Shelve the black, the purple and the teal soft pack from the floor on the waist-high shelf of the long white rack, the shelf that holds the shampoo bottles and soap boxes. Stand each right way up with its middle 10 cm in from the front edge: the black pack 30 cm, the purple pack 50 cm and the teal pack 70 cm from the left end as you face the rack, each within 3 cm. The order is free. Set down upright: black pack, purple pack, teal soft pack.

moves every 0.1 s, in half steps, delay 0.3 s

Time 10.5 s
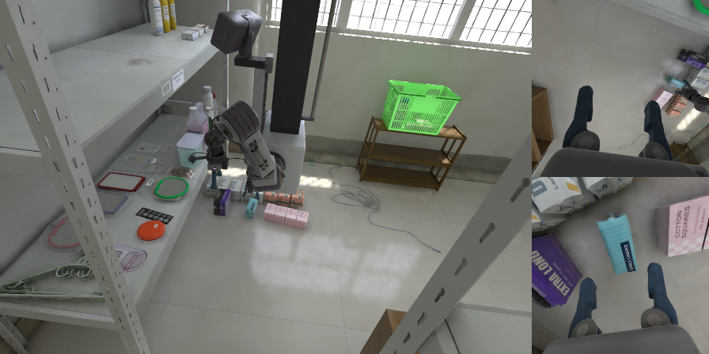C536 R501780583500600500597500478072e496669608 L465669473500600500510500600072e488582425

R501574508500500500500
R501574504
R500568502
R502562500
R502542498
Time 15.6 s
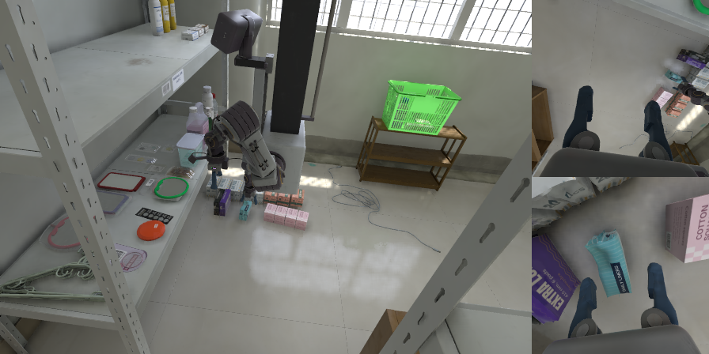C536 R497787581500600500597500478072e492675602 L465670473500600500510500600072e488582425

hold
hold
hold
hold
R503520518502502502500
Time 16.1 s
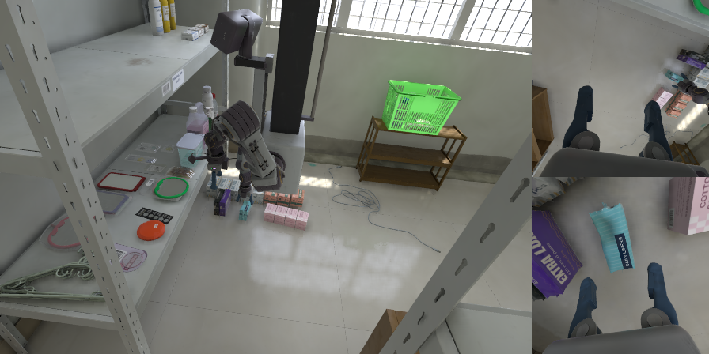C536 R492782575501600499598499479072e488672602 L465670473500600500510500600072e488582425

R505540536
R508560543502502502500
R507566535500502502500
R504570520
R501570508
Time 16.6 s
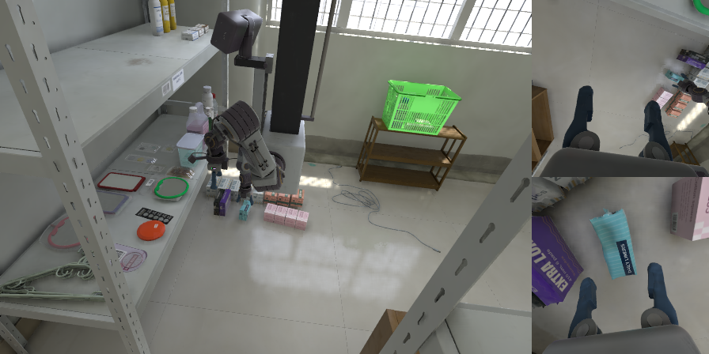C536 R492788579501600500597499478072e489675600 L465670473500600500510500600072e488582425

R500568502
R500560500
R500540500
hold
hold
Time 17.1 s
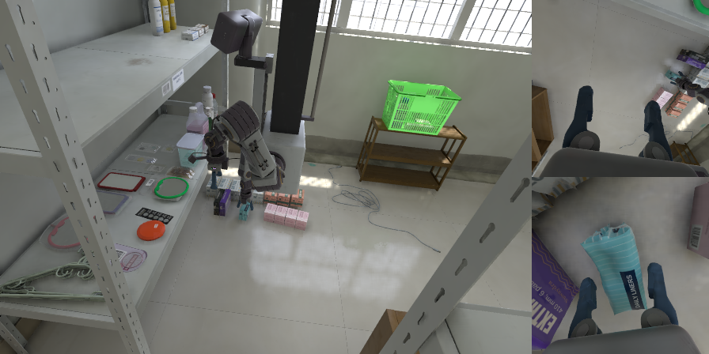C536 R493802582500600500597500477072e493687591 L465669473500600500510500600072e488582425

R498500502500500500460
R500500500500500500460
R500500500500500500460
R500500500500500500462
hold
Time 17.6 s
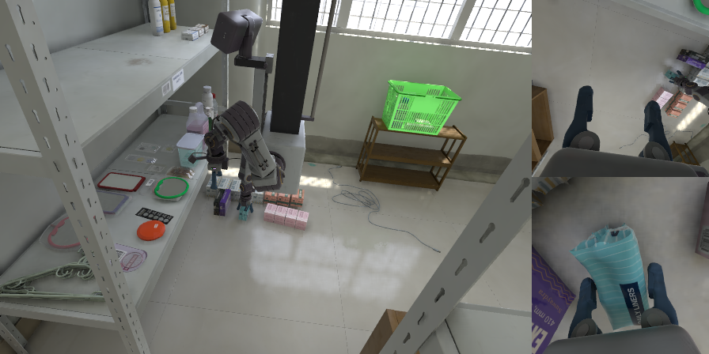C536 R493804582500600500597500477069e494689589 L465670473500600500510500600072e488582425

hold
hold
hold
hold
hold
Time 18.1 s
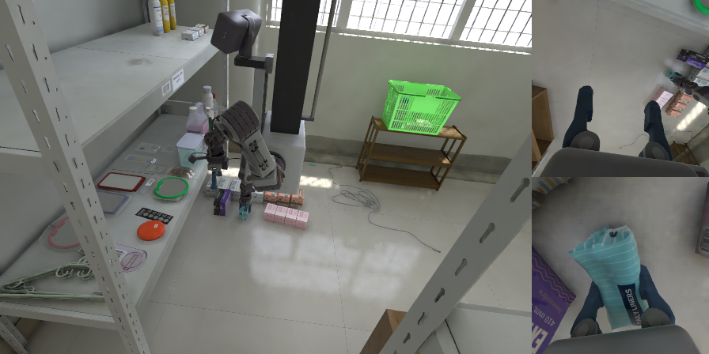C536 R493804582500600500597500477033e494689589 L465670473500600500510500600072e488582425

hold
hold
hold
hold
hold
hold
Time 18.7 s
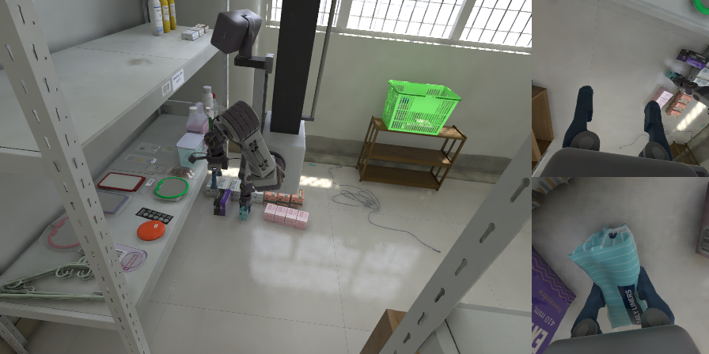C536 R493804582500600500597500477033e494689589 L465670473500600500510500600072e488582425

hold
R500472500
R500442500
R498406498e483422574
R493386495
R485376485500498500500
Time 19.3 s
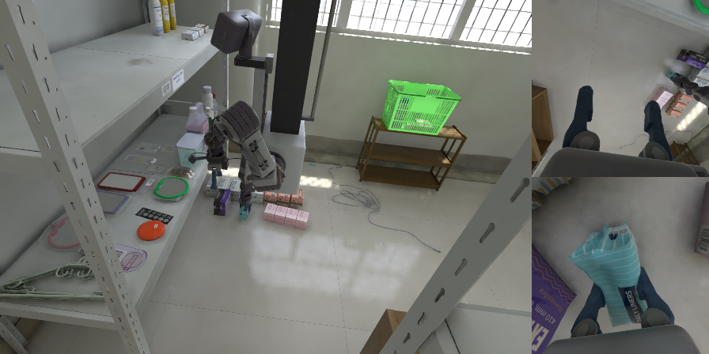C536 R493801581500600500597500477033e492686592 L465670472500600500510500600072e488582425

R474376468
R460380450500494500500
R448384439500494500500
R440388432500492500500
R438390432500492498500
